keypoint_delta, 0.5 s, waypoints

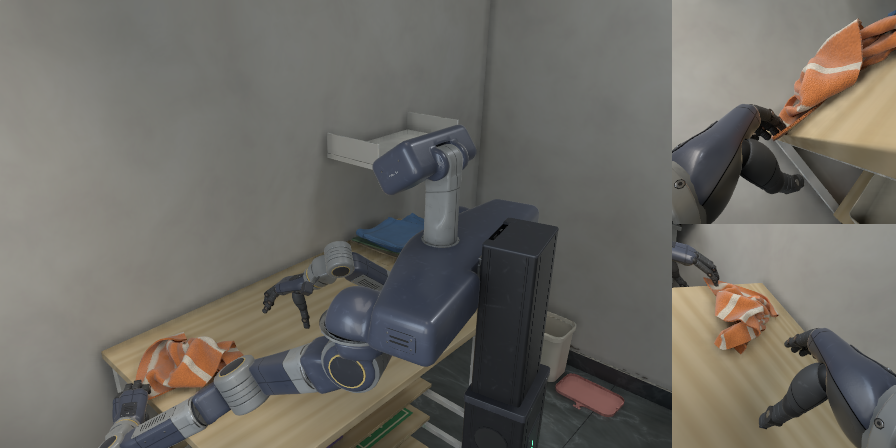R -150 781 1233, -16 98 8, -89 -18 42, 96, tips 15 -13 123, 21 106 124, 4 106 125, -12 107 121, -28 104 102. L -495 949 1091, -12 74 67, 13 68 -73, 70, tips 15 -5 124, 21 -90 125, 4 -89 125, -13 -90 122, -28 -91 108. Base. Camera 1735, -1 39 92, 100 3 0

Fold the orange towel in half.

R500500500500500500500500500t500501500i500501499m500500500r500500500l500500500 L500501500499498502500505496t500498500i500503500m500503500r500503500l500504500 B500500500
